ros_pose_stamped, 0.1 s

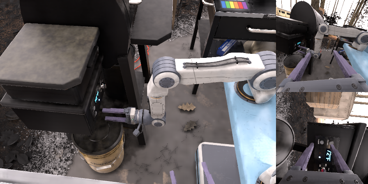R 860 -152 635, 100 0 -5, 5 0 100, 57. L 529 157 877, 22 -96 -14, -91 -26 33, 80. Camera 635 371 1484, 9 -62 -78, -99 -12 -2
right_pose: {position: {x: 0.8602, y: -0.1522, z: 0.6353}, orientation: {x: 0.514, y: 0.512, z: 0.487, w: 0.486}}
right_gripper: {position: 0.0572}
left_pose: {position: {x: 0.5290, y: 0.1566, z: 0.8773}, orientation: {x: 0.661, y: -0.365, z: 0.438, w: 0.488}}
left_gripper: {position: 0.0800}

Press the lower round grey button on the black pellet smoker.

right_pose: {position: {x: 0.8096, y: -0.1521, z: 0.6364}, orientation: {x: 0.539, y: 0.537, z: 0.460, w: 0.458}}
right_gripper: {position: 0.0797}
left_pose: {position: {x: 0.5289, y: 0.1564, z: 0.8773}, orientation: {x: 0.661, y: -0.365, z: 0.438, w: 0.488}}
